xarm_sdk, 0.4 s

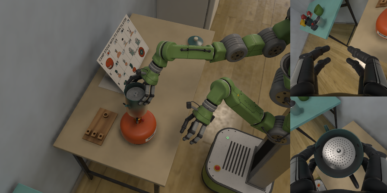R 641 286 362, 34 56 -75, 85 -52 0, 95, tips 18 -56 147, 18 55 147, -18 56 147, -18 -55 146. L 356 369 328, 26 70 -67, 43 -70 -57, 44, tips 19 30 146, 18 -30 147, -18 -30 147, -18 30 147. Base. Camera 272 892 1382, 27 -50 -83, -90 -43 -3
right.set_servo_cartesian([640.7, 286.3, 362.2, 179.9, -41.0, 58.5])
right.set_gripper_position(640)
right.move_thumb(18.4, -55.6, 146.9)
right.move_index(18.4, 55.4, 146.9)
right.move_middle(-18.4, 56.3, 146.5)
right.move_ring(-18.4, -55.4, 146.5)
left.set_servo_cartesian([355.8, 368.6, 327.6, -139.7, -29.1, 9.1])
left.set_gripper_position(297)
left.move_thumb(18.5, 29.9, 146.4)
left.move_index(18.4, -30.2, 146.9)
left.move_middle(-18.4, -29.8, 146.9)
left.move_ring(-18.4, 29.9, 146.7)
base.move(0.0, 0.0, 0.0)

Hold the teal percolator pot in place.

right.set_servo_cartesian([640.5, 286.0, 361.5, 180.0, -40.9, 58.4])
right.set_gripper_position(671)
right.move_thumb(18.5, -58.6, 146.9)
right.move_index(18.4, 58.0, 146.9)
right.move_middle(-18.4, 58.9, 146.5)
right.move_ring(-18.4, -58.1, 146.5)
left.set_servo_cartesian([356.0, 368.6, 327.5, -139.7, -29.1, 9.1])
left.set_gripper_position(299)
left.move_thumb(18.5, 29.6, 146.4)
left.move_index(18.4, -29.8, 146.9)
left.move_middle(-18.4, -29.4, 146.9)
left.move_ring(-18.4, 29.3, 146.7)
